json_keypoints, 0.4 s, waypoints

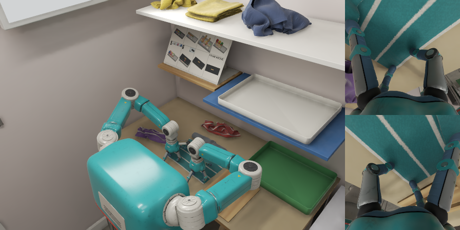R 364 -17 13, 1 0 -100, 0 -100 0, 49, tips 0 -31 124, 96 0 108, 0 32 123, -96 0 108. L 371 178 12, 0 0 -100, 0 -100 0, 45, tips 0 28 122, 93 0 111, 0 -30 122, -96 0 109. Base. Camera -340 -722 1153, 51 62 -59, 73 -68 -8
{"right": {"points": [363.2, -16.9, 133.1, 364.0, 18.1, 13.2, 364.2, -51.3, 13.0], "thumb": [0.0, -31.0, 123.6], "index": [96.4, 0.0, 108.5], "middle": [0.0, 31.7, 123.1], "ring": [-96.0, 0.0, 108.3]}, "left": {"points": [370.9, 177.4, 132.1, 371.1, 145.2, 12.0, 371.1, 210.5, 12.2], "thumb": [0.0, 28.4, 122.2], "index": [93.2, 0.0, 111.3], "middle": [0.0, -30.3, 122.2], "ring": [-95.5, 0.0, 109.3]}, "base": [0.0, 0.0, 0.000]}

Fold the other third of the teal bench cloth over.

{"right": {"points": [363.1, -17.2, 129.4, 363.6, 9.7, 9.3, 364.0, -44.7, 9.5], "thumb": [0.0, -22.2, 120.9], "index": [96.3, 0.0, 108.6], "middle": [0.0, 20.5, 120.4], "ring": [-95.0, 0.0, 109.3]}, "left": {"points": [370.9, 178.3, 128.3, 371.2, 168.3, 8.2, 371.4, 188.6, 8.3], "thumb": [0.0, 8.8, 116.1], "index": [85.6, 0.0, 117.3], "middle": [0.0, -4.0, 113.2], "ring": [-86.6, 0.0, 116.5]}}
